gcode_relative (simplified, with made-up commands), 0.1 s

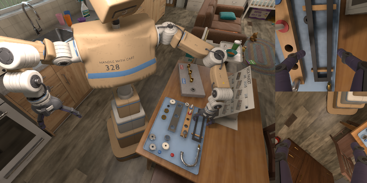R 296 -337 1163, 0 0 -100, 0 100 0, 126, tips 0 -74 146, 0 74 147. L 387 439 809, 0 0 -100, 71 70 0, 68, tips 0 43 146, 0 -42 147. Base. Camera 663 -113 1663, -62 20 -76, 33 94 -2

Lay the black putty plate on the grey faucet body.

T2 G91 G1 X-0.5 Y0.7 Z0.7 A0.0 B0.0 C0.0 S68.5
